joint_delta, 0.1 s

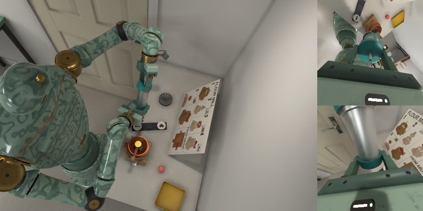R joints 67 5 -68 108 -148 66 -7, 393 204 309, 21 85 -49, 98 -18 10, 62. L joints 83 64 -44 110 -107 127 44, 393 260 409, -1 -50 -86, 56 -72 41, 67. Torso joints 377. Base. Camera 535 -202 1260, -6 41 -91, 96 27 6

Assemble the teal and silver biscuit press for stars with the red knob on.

R501500499501502500498490 L514509481502515481246490
